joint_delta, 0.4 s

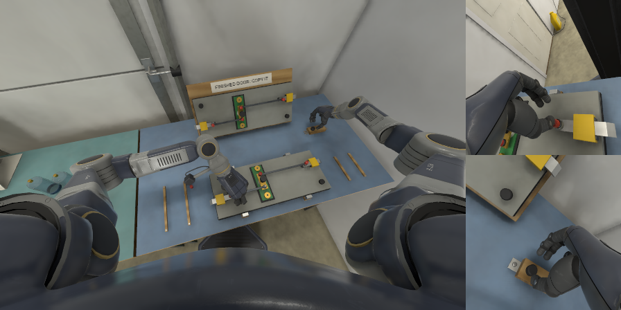R joints 47 74 -106 33 121 -37 -44, 647 -428 63, 0 0 -100, 97 26 0, 34, tips 15 22 124, 24 71 125, 7 71 126, -10 40 66, -21 40 59. L joints 35 53 -101 100 91 -72 -73, 259 -4 93, -4 -6 -100, 71 70 -7, 22, tips 15 -29 124, 24 -66 125, 6 -66 125, -10 -40 66, -22 -39 60. Torso joints 697. Base. Head 0 60. Camera 100 -1 691, 50 0 -87, 0 -100 0

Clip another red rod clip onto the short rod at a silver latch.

R502501499502500500501499t500500500i500500500m500500500r500500499l500500500 L519503508479521479464502t499502500i500500500m500500500r500500500l500500500 B500500500 E500499
